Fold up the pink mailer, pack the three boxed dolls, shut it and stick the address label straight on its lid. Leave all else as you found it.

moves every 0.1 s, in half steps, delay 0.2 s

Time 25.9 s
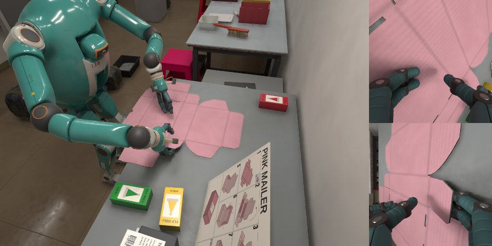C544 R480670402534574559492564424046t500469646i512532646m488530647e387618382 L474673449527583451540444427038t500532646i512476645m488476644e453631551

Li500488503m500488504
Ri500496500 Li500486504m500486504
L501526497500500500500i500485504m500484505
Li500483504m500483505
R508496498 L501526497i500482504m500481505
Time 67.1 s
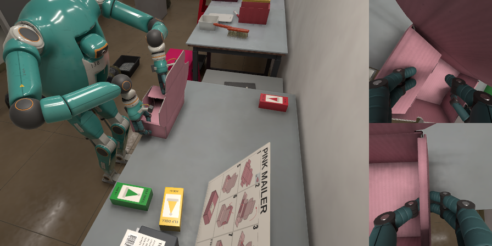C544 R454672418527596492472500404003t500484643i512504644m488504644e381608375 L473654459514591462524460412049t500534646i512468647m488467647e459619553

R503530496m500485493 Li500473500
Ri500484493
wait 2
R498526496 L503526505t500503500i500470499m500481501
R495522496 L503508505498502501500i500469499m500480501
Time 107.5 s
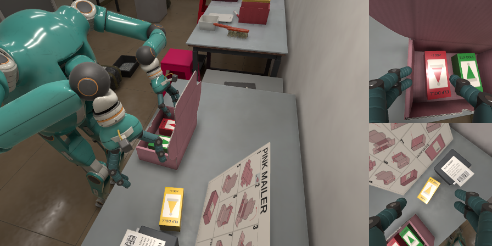C544 R472616331528593478413515454083t500449646i512550647m488550647e386584325 L481652431536586464460479411065t500542645i512460647m488460646e461615526

R542626507502556517500 L499500498498502501500
R539614509501552515500
R524570510500532509500
R509522504
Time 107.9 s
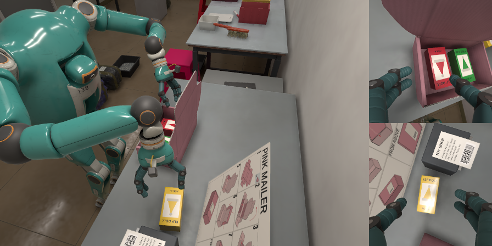C544 R481646333502596473400502499083t500449646i512550647m488550647e408597340 L481650438528582450453466419065t500542645i512460647m488460646e457615540

hold
hold
R500502500
hold
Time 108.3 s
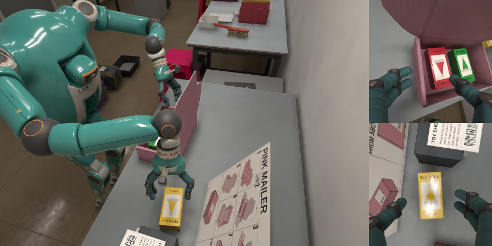C544 R483652334497596473400500509083t500449646i512550647m488550647e410598343 L481649438528582450453466419065t500542645i512460647m488460646e457615540

L501502502
R502500499
hold
hold
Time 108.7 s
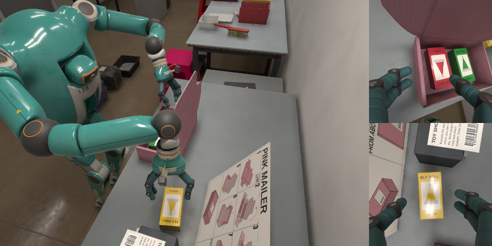C544 R484652334497596473400500509083t500449646i512550647m488550647e410599343 L481650438528582450453466419065t500542645i512460647m488460646e457615540

hold
R499526503t500507500i500495500m500495500 L501520502t500495500i500505500m500505500
R499552503 L503538501
R498562501t500505500i500495500m500495500 L503546501t500495500i500505500m500505500
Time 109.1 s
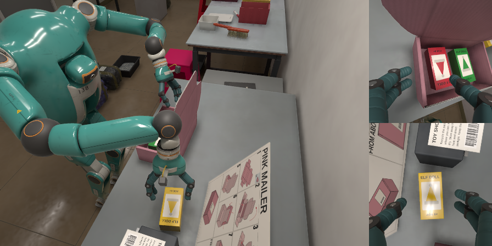C544 R484654334498596473400500509081t500450646i512549646m488549647e410599343 L481651438528582450453466419063t500541645i512460647m488461646e457616541

R500552500i500495500m500495500 L503538501499500498500t500495500i500505500m500505500
R500550500i500495500m500495500 L501536502t500495500i500505500m500505500
R500546500t500501500i500495500m500495500 L498532501t500495500i500505500m500505500
R500526500t500504500i500495500m500495500 L500518500t500495500i500505500m500505500
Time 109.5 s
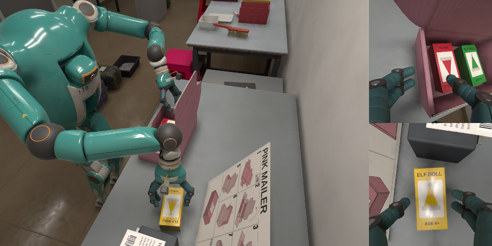C544 R484665334497596473400500509071t500455646i512543646m488543647e410604344 L482659438529582450453466419052t500535646i512466647m488466646e455619541

Rt500505500i500495500m500495500 Lt500495500i500505500m500505500
R500500500t500505500i500495500m500495500 Lt500495500i500506500m500505500
Rt500505500i500495500m500495500 Lt500495500i500506500m500505500
Rt500501500i500495500m500495500 Lt500495500i500506500m500505500
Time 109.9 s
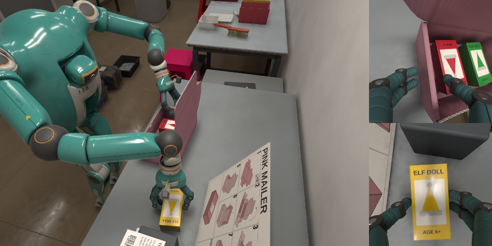C544 R484670334498596473400500509061t500459646i512537647m488537647e411607345 L481663438529582450453466419039t500529646i512473647m488472646e454622541

Rt500503500i500498500m500498500 Lt500495500i500506500m500505500
Rt500508499i500496499m500496499 Lt500495500i500506500m500505500
Rt500513498i500493499m500493499 Lt500495500i500506500m500505500
Rm500492499 Lt500495500i500506500m500505500
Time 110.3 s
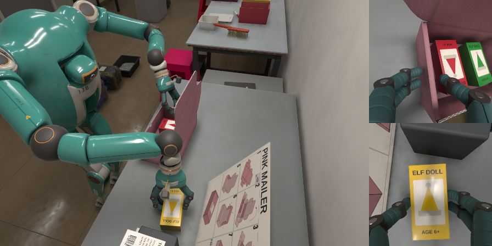C544 R484670334498596473400500509059t500460646i512536647m488536647e411607345 L481663438529582450453466419026t500523646i512480647m488478646e454622541

Rt500512498i500491499m500491499 Lt500495500i500506500m500505500
Rm500490499 Lt500495500i500501499m500505500
Lt500495500i500500499m500505500
Lt500495500m500505500
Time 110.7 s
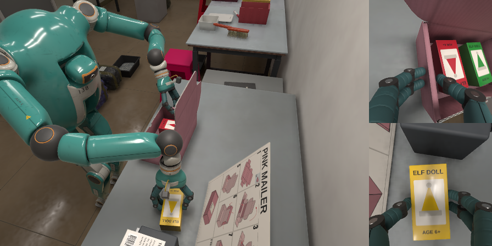C544 R484670334498596473400500509057t500461645i512536646m488536647e411607345 L482663438529582450453466419016t500517645i512484647m488483646e454622541

R499498498 L499498498t500495500m500499500
Lt500495500m500499500
Lt500497498i500502499m500504498
Lt500495497i500506498m500510497
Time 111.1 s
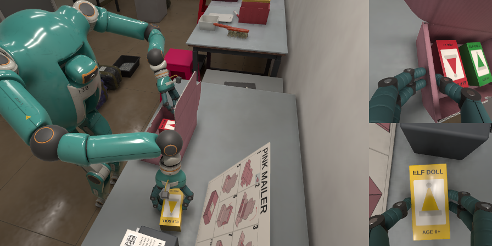C544 R484670334498596473400500509057t500461645i512536647m488536647e410607345 L481662438529582450453466419010t500512646i512484646m488485647e454622541

Lt500492495i500508497m500513495
R498486501 Lt500491496i500507498m500511496
R498460501 Lm500509497
R498428501 Li500505499
R494404506500498500500
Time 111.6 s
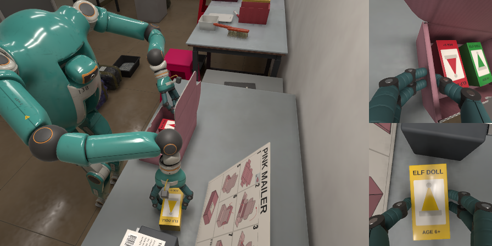C544 R483667334497596473400500509057t500461645i512536647m488536647e410606345 L481663438529582450453467419007t500511645i512487645m488487646e454622541

R476406515500490500500
R445438529500478500500
R416470542500468500500
R398488552501460502500
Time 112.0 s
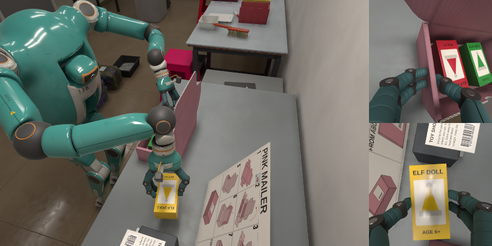C544 R480649336500596472400501503057t500461645i512536647m488536647e408598340 L482662438529582450453467419007t500511645i512487646m488487646e454621541

R403498561501456502500
R419502570501456502500
R451502583501456502500
R486502593501456502500
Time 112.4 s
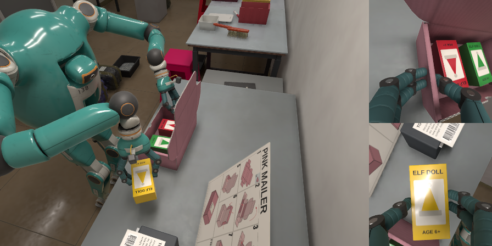C544 R459646348508596473404501473057t500461645i512536647m488536647e391596328 L481662438529582450453467419007t500511645i512487646m488487646e454622541

R518502602501456502500
R539502611501456502500
R548502615501456502500
R551502613501456502500
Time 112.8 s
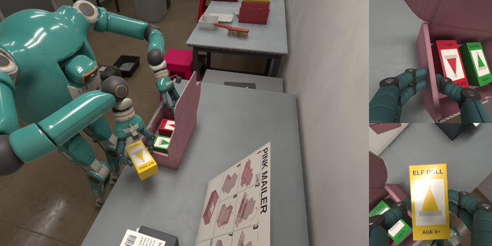C544 R458646369516596477418500443057t500461645i512536647m488536647e393598329 L481663438529582450453467418007t500511645i512487646m488487646e454622541

R551502613502454499500
R548502612502456499500
R549502614500456500500
R551500613500456500500
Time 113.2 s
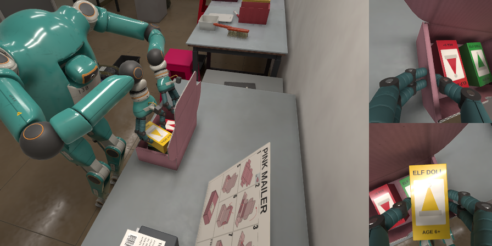C544 R469647394522596484442500419057t500461645i512536647m488536647e409600342 L481662438529582450453467418007t500511645i512487646m488487646e454622541

R539500586502466499500
R517500541502484499500
hold
hold
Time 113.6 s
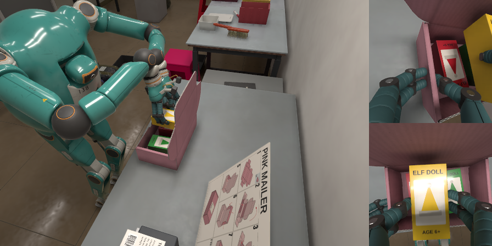C544 R478647415525596490466499406057t500461645i512536647m488536647e422600357 L482663438529582450453467418007t500511645i512487646m488487646e454622541

hold
R500500500
R499502498502500499500
R498508492515496494500e478522471
R498516483528494489500e456536447
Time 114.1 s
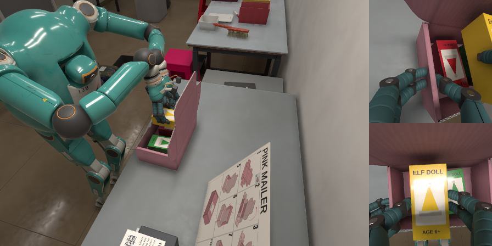C544 R478647415526596491466500406057t500461645i512536647m488536647e422601358 L481662438529582450453467419007t500511645i512487646m488487646e454622541

R497520477535492488500e442540438
R497520477535492488500
R497526481531494490500
R497530486523496492500
